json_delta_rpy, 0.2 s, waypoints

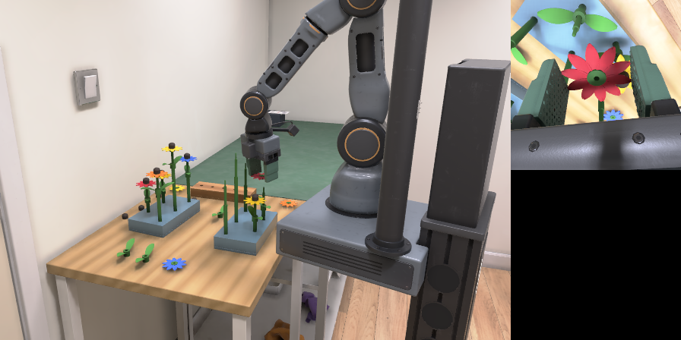R 305 44 183, -4 -12 -99, -95 32 0, 56. Base. Camera -246 964 544, 50 -81 -31, -85 -53 1

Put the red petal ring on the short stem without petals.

{"arm": {"position": {"x": 6.8, "y": -23.3, "z": -10.1}, "rotation": {"roll": -0.7, "pitch": -0.1, "yaw": -3.0}, "grip": 0.54}}
